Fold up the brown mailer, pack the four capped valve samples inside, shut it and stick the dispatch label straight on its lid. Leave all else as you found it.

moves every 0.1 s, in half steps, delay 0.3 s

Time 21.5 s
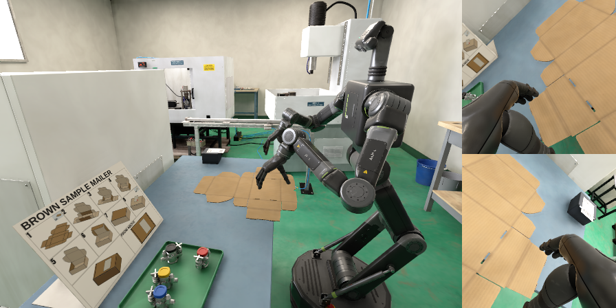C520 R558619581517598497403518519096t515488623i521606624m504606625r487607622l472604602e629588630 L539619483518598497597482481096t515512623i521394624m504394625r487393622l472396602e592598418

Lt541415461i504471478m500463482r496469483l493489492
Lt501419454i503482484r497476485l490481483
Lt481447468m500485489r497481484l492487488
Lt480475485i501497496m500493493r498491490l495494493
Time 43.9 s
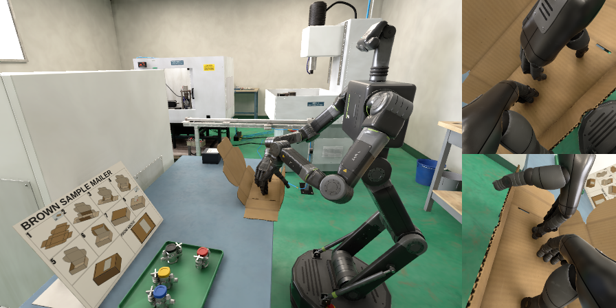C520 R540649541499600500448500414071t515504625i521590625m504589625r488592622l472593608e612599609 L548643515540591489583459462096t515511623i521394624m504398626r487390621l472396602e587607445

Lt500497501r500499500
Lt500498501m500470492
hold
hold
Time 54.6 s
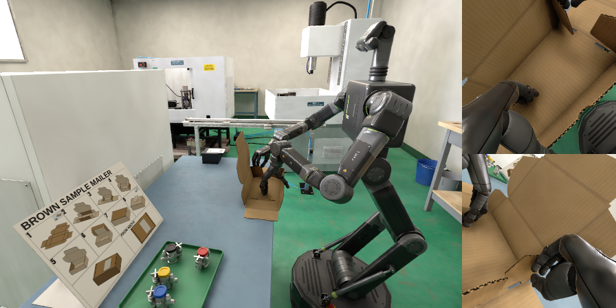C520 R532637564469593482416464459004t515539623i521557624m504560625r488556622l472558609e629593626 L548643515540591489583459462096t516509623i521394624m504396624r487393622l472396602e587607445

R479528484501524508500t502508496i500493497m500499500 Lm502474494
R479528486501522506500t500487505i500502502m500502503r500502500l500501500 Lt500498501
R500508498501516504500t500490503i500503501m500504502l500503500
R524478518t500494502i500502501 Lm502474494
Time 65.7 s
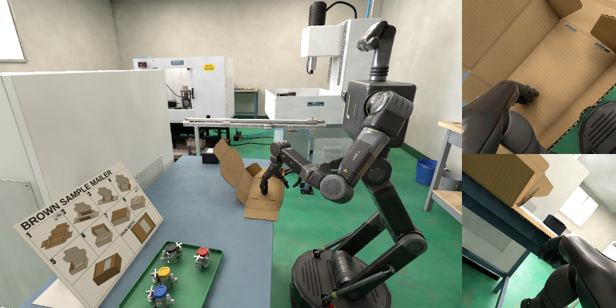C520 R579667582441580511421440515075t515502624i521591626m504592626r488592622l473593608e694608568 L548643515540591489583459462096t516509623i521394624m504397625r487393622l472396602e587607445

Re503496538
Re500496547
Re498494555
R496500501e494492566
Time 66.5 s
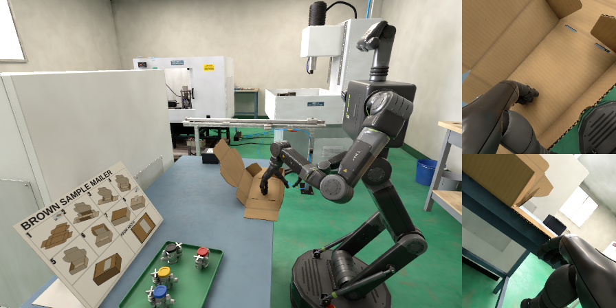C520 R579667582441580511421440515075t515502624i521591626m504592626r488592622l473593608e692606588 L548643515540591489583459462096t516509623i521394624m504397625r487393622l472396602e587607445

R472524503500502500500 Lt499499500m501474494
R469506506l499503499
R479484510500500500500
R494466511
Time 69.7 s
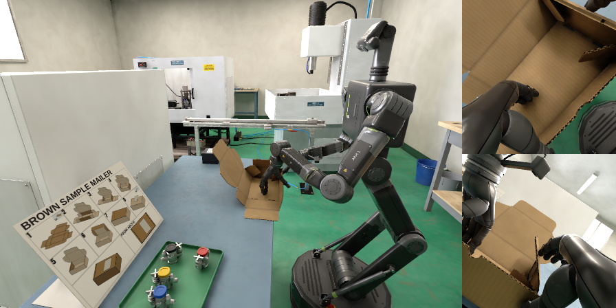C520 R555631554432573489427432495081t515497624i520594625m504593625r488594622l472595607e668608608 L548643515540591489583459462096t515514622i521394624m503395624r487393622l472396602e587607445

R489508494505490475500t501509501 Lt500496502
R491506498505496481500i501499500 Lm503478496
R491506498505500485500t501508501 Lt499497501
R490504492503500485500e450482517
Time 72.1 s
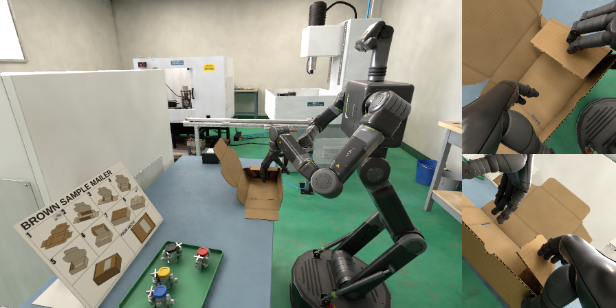C520 R552633553461591490410459483076t514503625i521593625m504594625r488594622l472595607e633590630 L546620516540591489582459461096t515511623i521396624m504390625r487395622l472397603e576598446

L448422528510498533500t500499500i500502500m500504500r500504500
Rt499500500i501497501 L448422528510498535500t500499500i500503500r500505500l500502501
L442430529510500531500t500499499i500503500m500504500l500503502
Rt500500499 L435442532507500525500t500501500i500499500m500500499l500504502
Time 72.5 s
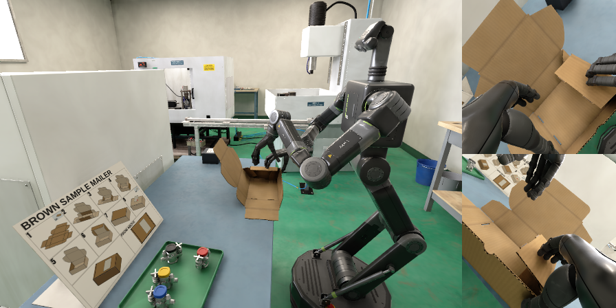C520 R552633553461591490410459483077t514502625i521593625m504594625r488594622l472595607e633590630 L534603522518598495590482460089t515504625i521401626m504399626r487400622l472399604e567590448

L423456535506500519500t500492501i500504501m500503500
L415468536507500515500t500499500i500501500m500502500
Rt501500500 L409474537506500513500t500491501i500504501m500503501
L409476537506500511500t501482500i500509500m500506500
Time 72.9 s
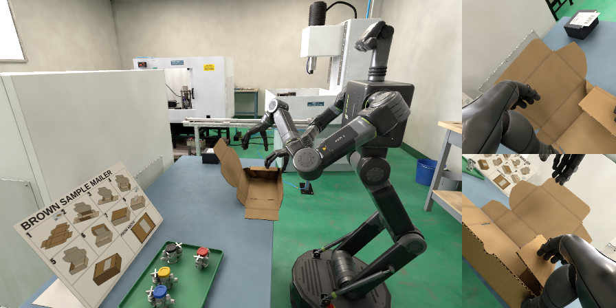C520 R552633553461591490410459483077t514501624i521593626m504593625r488594622l472595607e633590630 L519591529499600500591501459085t515503625i521403626m504402625r487403622l472403606e561583454

Rt500500501 L407478537504500511500t501474500i500513501m500507500
L409482537504500511500t500509498i500495498m500498499l500499500
Rt500501501m499498500 L412508530i500490499m500495500
Ri500498500 L420542519503498504500
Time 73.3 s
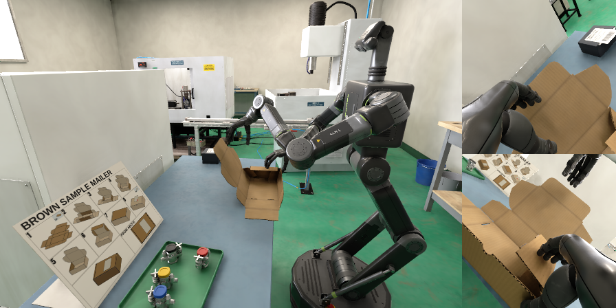C520 R552633553461591490410459483078t515500624i521593626m504593625r488594622l472595607e633590630 L499586538491600504591510460057t516484626i521414627m504409625r487403622l472404606e557575463

L445560508
Rt500502500m500499500 L472562503
L503558495e512526488
L529554491
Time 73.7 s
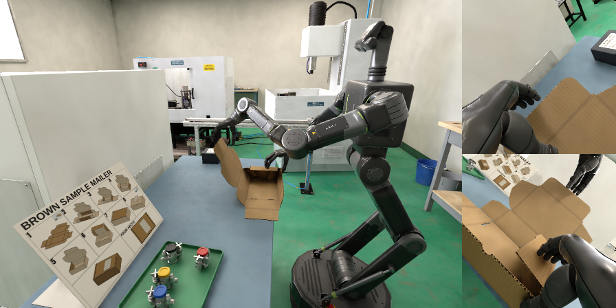C520 R552633553461591490410459483079t515499625i521593625m504593625r488594622l472595607e633590630 L482592543488599505591513460083t515501624i521404626m504404625r487403622l472403606e556571471

Ri499498500 L545526488
Rt500503500 L555490488i500501500
L557470488i500502500
Rm500499501 L556464486
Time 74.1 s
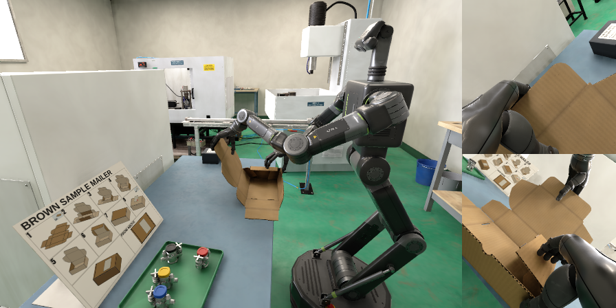C520 R552633553461591490410460483078t515499624i521593625m504593625r488594622l472595607e633590630 L486601542487599506591514460084t515502624i521403625m504404625r487403622l472403606e559578467

L556464486
L558464485
L558470485
Ri501499501m501499500 L560474485
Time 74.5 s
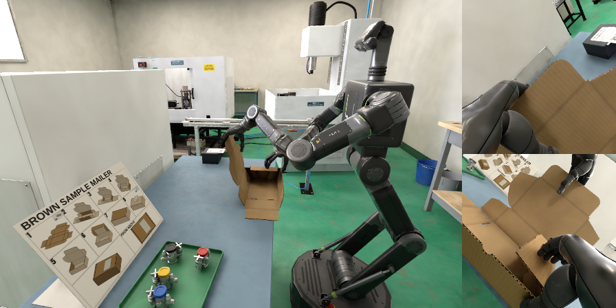C520 R552633553461591490410460483078t515500624i520593625m504593625r488594622l472595607e633590630 L498595540487599505591514461083t515502624i521404625m504404625r487403622l472403606e560580462

L563476486
L563478486e503506483
Ri500499500m500499500 L562482484
L562486484
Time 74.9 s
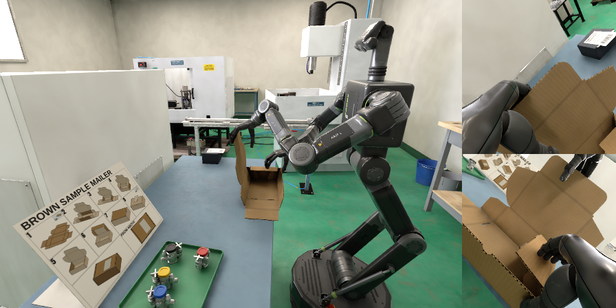C520 R552633553461591490410459483078t515500624i521593626m504593625r488594622l472595607e633590630 L511589537487599506591514461083t515502624i521404625m504404625r487403622l472403606e561583459

L565492486
L567494486
Rt499502500i501500500 L566496484
Ri501500500 L564496484
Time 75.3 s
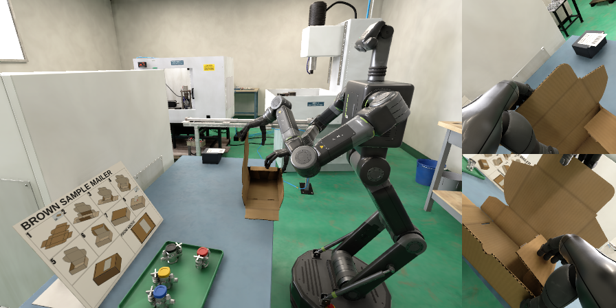C520 R552633553461591490410460483078t515501624i521593626m504593625r488594622l472595607e633590630 L524586534487599506591514461083t515502624i521404625m504404625r487403622l472403606e563585456

L547498489
hold
Rt499500501i500499500
hold
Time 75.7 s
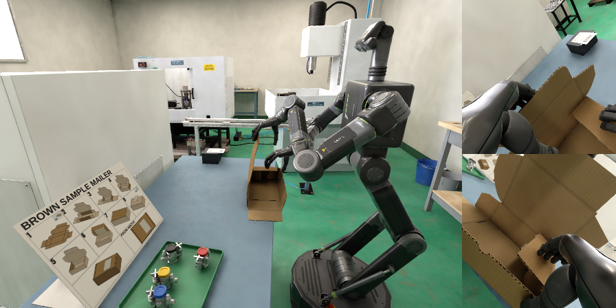C520 R552633553461591490410460483077t515502624i521593626m504594625r488594622l472595607e633590630 L537586531487599506591514461083t515502624i521404625m504404625r487403622l472403606e565588455

Li501501500
Rt500498500e485486507
Rt500503500i500498500r500495500l500495502e466470512
Rt501509500i500494500m500497500r500500499l500501500e454458517
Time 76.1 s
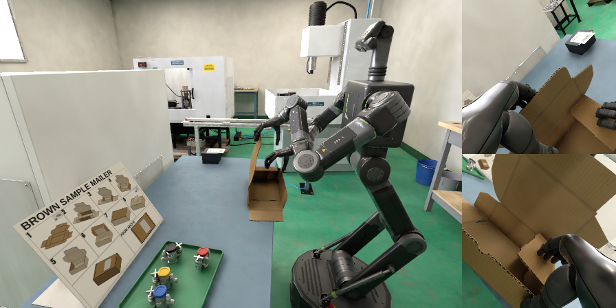C520 R552633553461591490410460483078t514501625i521593625m504594625r488594622l472595607e633590630 L537586531488599505591513460083t515502624i521404625m504404625r487403622l472403606e565588455

Rt501516500i500491501m500495500r500501500e452456513
Rr500497500l500498501e451456511
Rt501508500i500493500m500495500r500493500l500495501e450456507
R502500498t500502500m500496500r500491500l500492501e450454503
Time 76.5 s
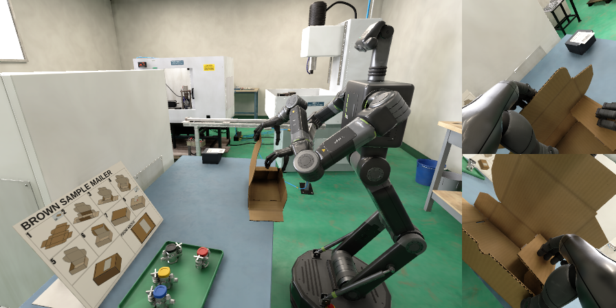C520 R552634553461591490410460483070t515506625i521590625m504592625r488593621l472593608e625583633 L537586531488599505591513460083t515502624i521404625m504404625r487403622l472403606e565588455

Rt500499500i500497500m500496500r500493500l500494500e451454499 L502498498i499500501
Rt500499499i500498500m500496500r500495500l500496499e448452495
R502500498t500498499i500499500e448452493
Rr500498500e447452487 Li500501500
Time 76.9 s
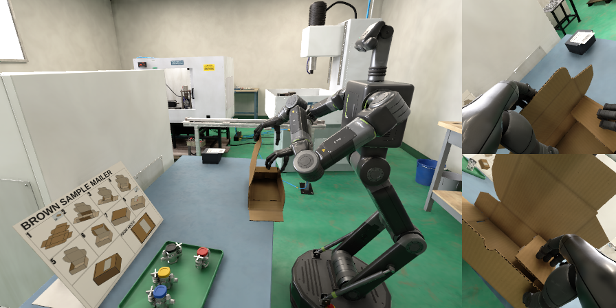C520 R552634553461592490410460483061t515511625i521585626m504589625r488584622l473584610e615573634 L537586531488599505591513460083t515502624i521404625m504404625r487403622l472403606e565588455

Rt500493500i500507500m500504500r500512500l500512498e448452483
Rt500495500i500504500m500501500r500508500l500507500e445448478
Rt500492500i500509500m501505500r500510500l500507499e444448472 Li500501500
Rt500495500m501504500l500502499e443446466
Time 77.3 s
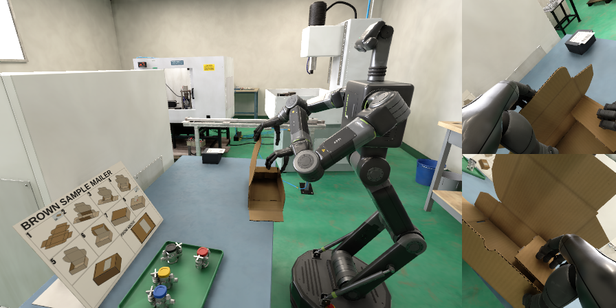C520 R552634553461592490410460483065t515508624i521586626m504589625r488584622l472586609e604563632 L537586531488599505591513460083t515502624i521404626m504404625r487403622l472403606e565588455

R499500496501498496500i500503500m501505500l500503499e451450466 Li500501499
R501502492502492489500e460450469
R502504489503488485500e447426453
R501502496504490489500i500499500e455436453
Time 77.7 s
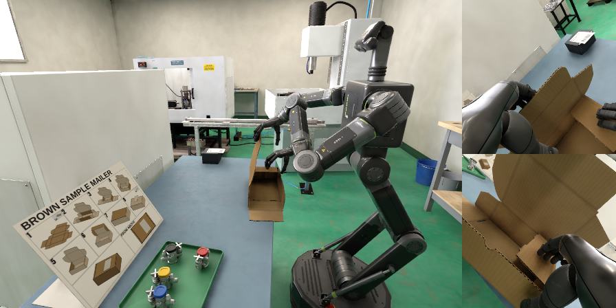C520 R552634553462592490410461483079t515500624i521595626m504594625r488593622l473592608e593552625 L537586531488599505591513460083t515502624i521404625m504404625r487403622l472403606e565588455

Rm500497501
Li501501501
Rm499497501
Rm500496501
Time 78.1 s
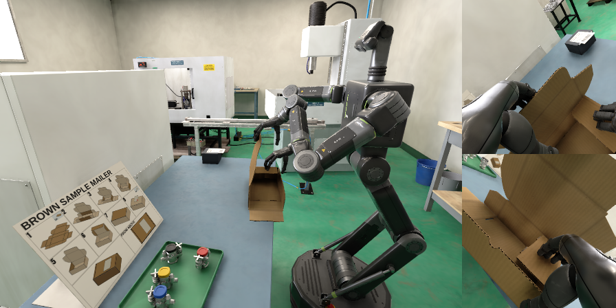C520 R552634552468594489409467476080t515500624i521594626m504596625r488594622l472595607e585541618 L537586531488599505591513460083t515502624i521404625m504404625r487403622l472403606e565588455

hold
Rm499495501
R504502499501498496500
Rm499494500
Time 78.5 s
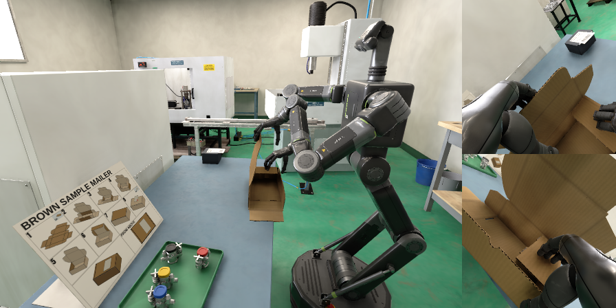C520 R552634552468594489409467476080t515500624i521593626m504596625r488594622l472595607e585541618 L537586531488599505591513460083t515502624i521404625m504404625r487403622l472403606e565588455

hold
Rm500493500
Li499501500
Rm500492500
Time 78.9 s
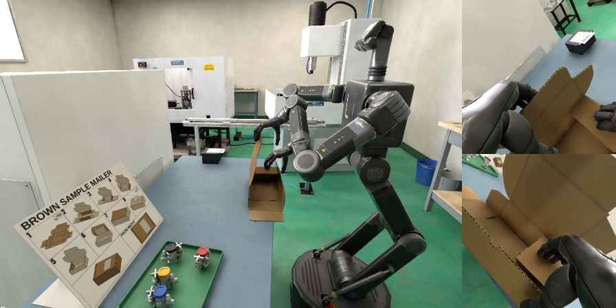C520 R552634552469595490409468475080t515500624i521593626m504596625r488594622l472595607e585540618 L537586531488599505591513460083t515502624i522404626m504404625r487403622l472403606e565588455

Li499500500
R506504499499500496500
Rm500493500
Rm500492500
Li501500500
hold
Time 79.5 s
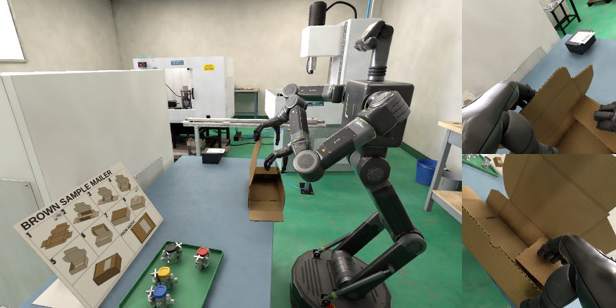C520 R552634552470595489409468475079t515500624i521593626m504594625r488594622l472595607e585540618 L537586531488599505591513460083t515502624i520404625m504404625r487403622l472403606e565588455

hold
R504504499500498498500e505506507
Re505506507 Li500501500
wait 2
R506502499501500496500
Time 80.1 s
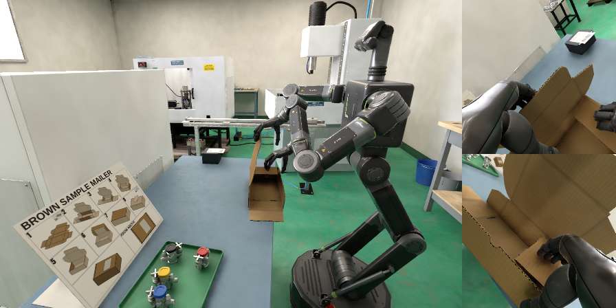C520 R552634552470595489409468474079t515500624i521593626m504593625r488594622l472595607e586541619 L537586531488599505591513460083t515502624i521404625m504404625r487403622l472403606e565588455

R506502499501498496500
hold
R506504499m501494501
hold
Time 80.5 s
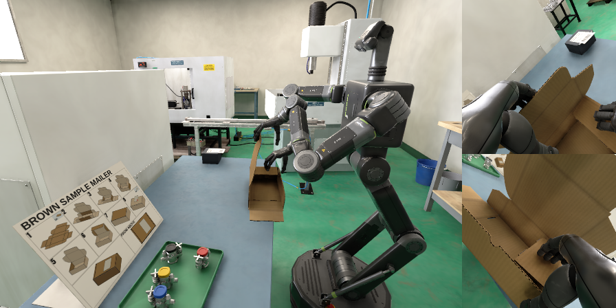C520 R552634553471595490409469474078t515500624i521593626m504593625r488594622l472595607e585540619 L537586531488599505591513460083t515502624i521404625m504404625r487403622l472403606e565588455

hold
hold
R506504497499498496500m500494500
hold
